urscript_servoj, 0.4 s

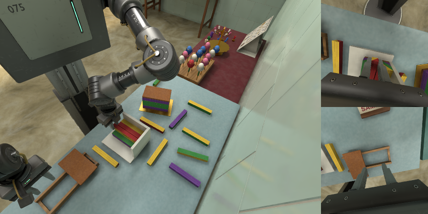R joints 95 43 -124 128 -63 -16 -22, 379 -291 156, 0 0 -100, 22 -98 0, 42. L joints 78 -7 -124 115 -65 -24 -136, 286 27 68, 0 0 -100, -22 97 0, 19. Torso joints 917. Base. Camera 708 -108 741, -41 45 -79, 69 72 5
servoj([1.6517, 0.7467, -2.1635, 2.2426, -1.0965, -0.2779, -0.3802]) # right
rq_move(158) # right
servoj([1.3614, -0.1259, -2.1591, 2.0122, -1.1363, -0.4251, -2.3817]) # left
rq_move(212) # left
set_torso([0.917])
set_base([0.000, 0.000, 0.0000])

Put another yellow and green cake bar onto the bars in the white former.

servoj([1.3618, -0.1292, -2.1584, 2.0175, -1.1392, -0.4260, -2.3735]) # left
rq_move(183) # left
